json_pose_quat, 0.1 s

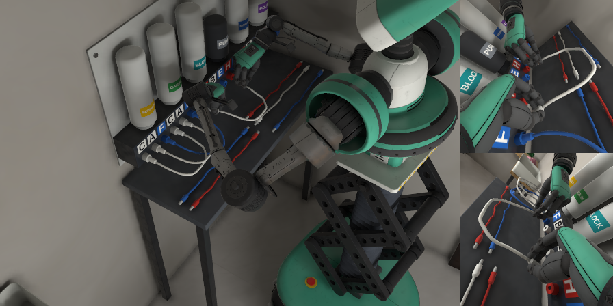R 517 28 149, 13 17 -98, 6 98 18, 6, tips 15 35 125, 25 55 126, 7 57 126, -10 42 56, -22 42 51. L 492 186 152, 16 -13 -98, -36 91 -18, 6, tips 15 -36 124, 23 -57 126, 6 -58 125, -10 -43 56, -22 -42 50. Base. Camera -391 1025 1241, 48 -49 -73, -73 -68 -3
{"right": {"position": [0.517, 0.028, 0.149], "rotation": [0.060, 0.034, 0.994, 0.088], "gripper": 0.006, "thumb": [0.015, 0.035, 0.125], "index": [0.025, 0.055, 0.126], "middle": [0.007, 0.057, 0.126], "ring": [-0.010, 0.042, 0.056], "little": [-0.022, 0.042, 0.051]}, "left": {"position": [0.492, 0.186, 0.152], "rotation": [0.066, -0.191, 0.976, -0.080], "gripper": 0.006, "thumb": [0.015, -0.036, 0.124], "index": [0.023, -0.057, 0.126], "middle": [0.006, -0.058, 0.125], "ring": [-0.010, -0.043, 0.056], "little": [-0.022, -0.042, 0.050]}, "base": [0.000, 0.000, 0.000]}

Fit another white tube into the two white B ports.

{"right": {"position": [0.525, 0.079, 0.144], "rotation": [0.058, -0.070, 0.990, 0.108], "gripper": 0.000, "thumb": [0.017, 0.058, 0.116], "index": [0.022, 0.044, 0.121], "middle": [0.006, 0.044, 0.120], "ring": [-0.011, 0.042, 0.057], "little": [-0.021, 0.041, 0.051]}, "left": {"position": [0.506, 0.185, 0.146], "rotation": [0.065, -0.092, 0.989, -0.096], "gripper": 0.000, "thumb": [0.018, -0.057, 0.116], "index": [0.021, -0.046, 0.122], "middle": [0.005, -0.047, 0.121], "ring": [-0.010, -0.044, 0.055], "little": [-0.021, -0.041, 0.051]}}
